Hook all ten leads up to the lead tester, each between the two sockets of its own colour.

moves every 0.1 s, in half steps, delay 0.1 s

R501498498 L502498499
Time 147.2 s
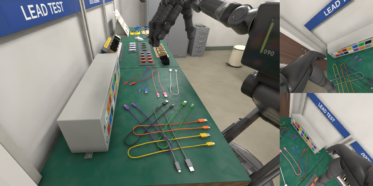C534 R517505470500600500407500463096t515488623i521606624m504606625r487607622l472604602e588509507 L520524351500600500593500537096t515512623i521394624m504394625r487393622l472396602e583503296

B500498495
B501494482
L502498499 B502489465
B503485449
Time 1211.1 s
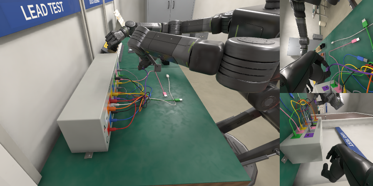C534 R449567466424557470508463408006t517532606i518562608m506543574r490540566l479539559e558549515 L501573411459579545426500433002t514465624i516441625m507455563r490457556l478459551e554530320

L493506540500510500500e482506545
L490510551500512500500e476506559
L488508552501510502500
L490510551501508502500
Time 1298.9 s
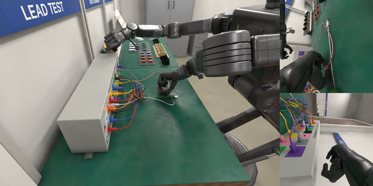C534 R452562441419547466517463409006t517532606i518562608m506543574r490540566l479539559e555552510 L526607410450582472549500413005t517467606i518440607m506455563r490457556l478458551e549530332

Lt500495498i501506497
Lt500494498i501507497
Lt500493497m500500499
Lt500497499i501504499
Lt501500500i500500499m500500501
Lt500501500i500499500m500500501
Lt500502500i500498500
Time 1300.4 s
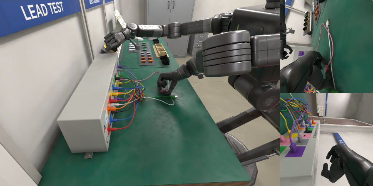C534 R452562441419547466517463409006t517532606i518562608m506543574r490540566l479539559e555552510 L526607410450582472549500413019t517476606i517430607m506456571r490459561l478460556e549530333

L501498498t501489497i502511497m500500498r500500501l501500500
L501496498t502484494i503516494m500500497r500500497l501499497e499492504
L501492498t500502501i499497502m500500502r500500501l501500501
L502488499t499507502m500500502l500500502
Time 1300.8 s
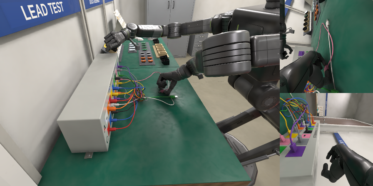C534 R451562441419547466517463409006t517532606i518562608m506543574r490540566l479539559e555552510 L526608410450582472549500413005t518468604i519439605m507456571r490459564l479461557e549530333

L502488499t499508502i498491503m500500502r500500502
L501486498t500504501i500497501m500500501r500500501l500500501
L501484498t500501501
L501482498t500499500i500501499
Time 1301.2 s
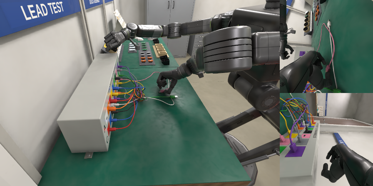C534 R451562441419547466517463409006t517532606i518562608m506543574r490540566l479539559e555552510 L526606410450582472549500413016t517475606i517431608m507457574r490460566l479461559e549528333

L502484499
hold
hold
hold
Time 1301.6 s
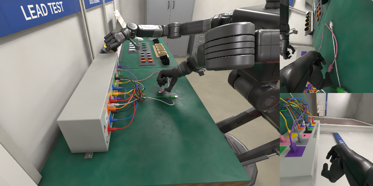C534 R451562441419547466517463409006t517532606i518562608m506543574r490540566l479539559e555552510 L526603410450582472549500413015t517474606i517432607m507457574r490460566l479461559e549526332

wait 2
L503492495500490500500t500499500i500501500
L504486493500480500500t501496499i501504499m500500498r500500498l500500499
L506478492500472500500t500499500i500501500m499500500r500500499l501500500
L506474492500466500500t500501500m500500501r500500501
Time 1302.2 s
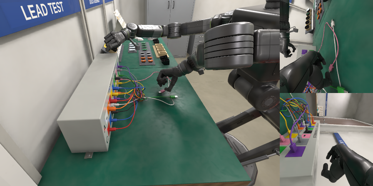C534 R451562441419547466517463409006t517532606i518562608m506543574r490540566l479539559e555552510 L526602409451582470552500415014t517473606i517432607m507457574r490460566l479461559e549526333

L505472490501464502500m500500501r500500501l500500501e493490533
L505472490501462502500
L505474488500462500500
L505476490500462500500
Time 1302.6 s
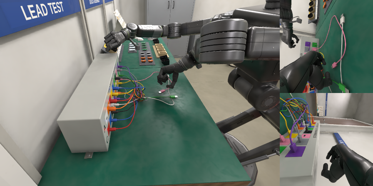C534 R451562441419547466517463409006t517532606i518562608m506543574r490540566l479539559e555552510 L527597407461582459573500431014t517473606i517433607m506457574r490460566l479461560e548525339

L505482488498462501500
L505486490498462501500
L505490490500462500500
L506494492500462500500e496508528
